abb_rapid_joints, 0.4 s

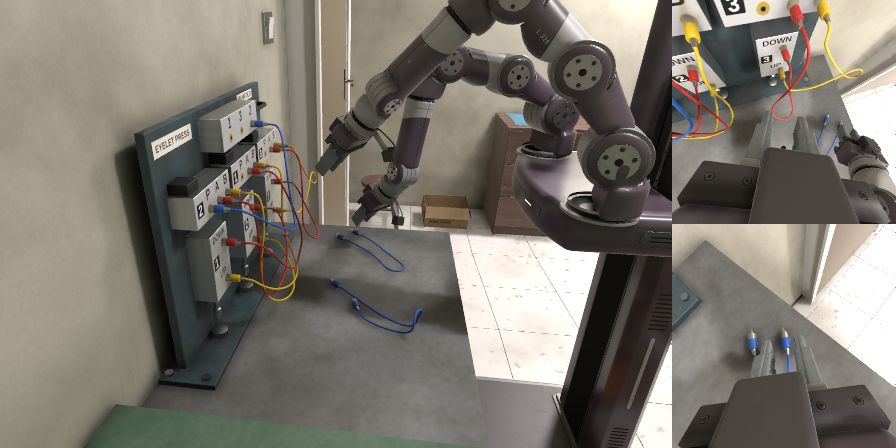R joints -17 56 10 104 70 -35 -16, 526 -171 61, 49 -42 -77, -64 -77 1, 28. L joints -13 31 3 102 57 10 -68, 590 37 278, 57 -28 -77, -45 -89 -1, 29. Torso joints 688. Base. Camera 429 1015 592, 13 -90 -42, -99 -14 0
T_ROB_R: MoveAbsJ [-17.2,55.6,10.5,103.7,69.6,-35.3,-15.6], vmax, fine, tool0;
T_ROB_R: g_MoveTo 27.7;
T_ROB_L: MoveAbsJ [-12.6,30.6,3.0,102.2,57.3,10.1,-68.0], vmax, fine, tool0;
T_ROB_L: g_MoveTo 28.6;
Set_torso [687.6];
Set_base [0.0,0.0,0.0];

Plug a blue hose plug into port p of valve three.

T_ROB_R: MoveAbsJ [-15.3,63.2,11.3,96.4,66.2,-35.5,-13.5], vmax, fine, tool0;
T_ROB_L: MoveAbsJ [-12.7,30.5,3.0,102.3,57.4,10.1,-68.1], vmax, fine, tool0;
Set_base [-0.2,-0.1,0.0];
